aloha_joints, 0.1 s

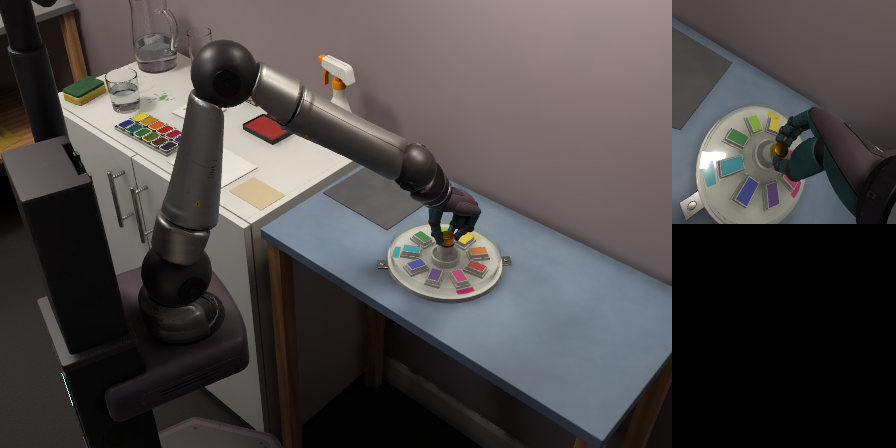R joints -7 21 -27 104 47 30 -56, 566 -81 74, -1 0 -100, 100 8 -1, 20, tips 14 29 124, 24 64 125, 6 64 125, -10 42 56, -22 42 51. Torso joints 529. Base. Camera -180 -966 1006, 39 68 -62, 87 -50 0
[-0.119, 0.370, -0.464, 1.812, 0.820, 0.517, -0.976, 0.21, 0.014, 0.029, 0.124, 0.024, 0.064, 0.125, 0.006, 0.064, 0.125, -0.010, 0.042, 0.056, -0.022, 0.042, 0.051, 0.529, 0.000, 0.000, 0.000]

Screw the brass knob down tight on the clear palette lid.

[-0.521, 0.424, -0.825, 1.852, 0.569, 0.392, -0.295, 0.06, 0.017, 0.041, 0.121, 0.023, 0.058, 0.124, 0.006, 0.058, 0.123, -0.011, 0.043, 0.055, -0.022, 0.042, 0.051, 0.529, 0.000, 0.000, 0.000]
